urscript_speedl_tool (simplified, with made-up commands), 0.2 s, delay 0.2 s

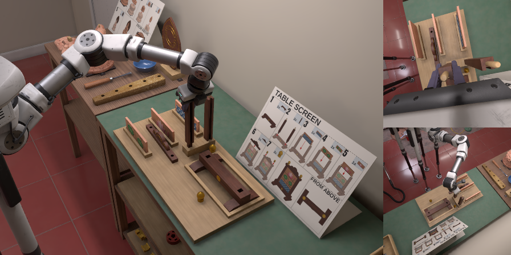R -10 817 1111, -22 91 36, 85 0 53, 24. Base. Camera 1043, 0 63 77, 100 0 0

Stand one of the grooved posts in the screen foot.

speedl(in_tool([0.001, 0.009, -0.121, -0.28, -0.01, 0.60]), a=5)
rq_move(254)
set_base([0.000, 0.000, 0.00])
